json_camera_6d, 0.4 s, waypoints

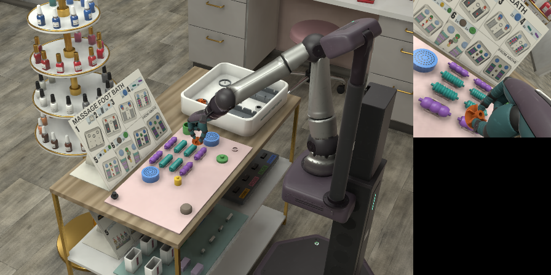R -33 2 2248, 0 80 60, -82 -34 46, 4, tips 16 33 124, 16 60 126, 7 46 63, -10 43 55, -22 42 51. Base. Camera 1474, 0 -80 -60
{"arm": {"position": [-0.033, 0.002, 2.248], "rotation": [-0.568, 0.492, -0.659, -0.823, -0.338, 0.457], "gripper": 0.004, "thumb": [0.016, 0.033, 0.124], "index": [0.016, 0.060, 0.126], "middle": [0.007, 0.046, 0.063], "ring": [-0.010, 0.043, 0.055], "little": [-0.022, 0.042, 0.051]}, "base": [0.000, 0.000, 0.000]}

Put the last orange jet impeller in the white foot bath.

{"arm": {"position": [0.000, -0.099, 2.380], "rotation": [-0.561, 0.492, -0.665, -0.827, -0.338, 0.448], "gripper": 0.000, "thumb": [0.017, 0.044, 0.121], "index": [0.018, 0.049, 0.122], "middle": [0.007, 0.045, 0.064], "ring": [-0.010, 0.043, 0.056], "little": [-0.021, 0.041, 0.052]}, "base": [0.000, 0.000, 0.000]}
